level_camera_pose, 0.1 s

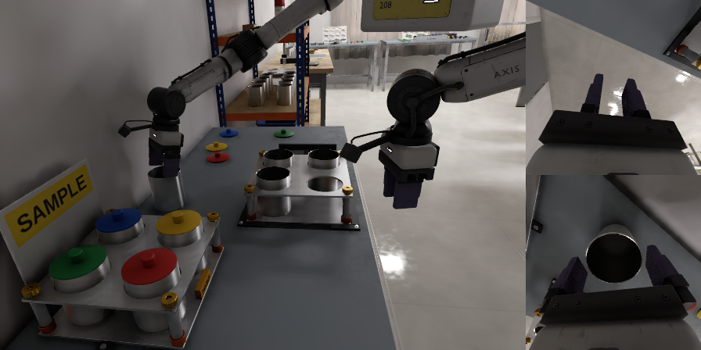R -292 351 841, -19 97 -14, -60 0 80, 94. L 224 293 517, 0 100 0, -5 0 100, 32. Base. Camera 471, -2 42 91, 100 5 0
R427588460481597486440500580094 L556573379500600500495500600032 B500500500

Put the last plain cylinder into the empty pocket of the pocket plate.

R427593460480597486441500580094
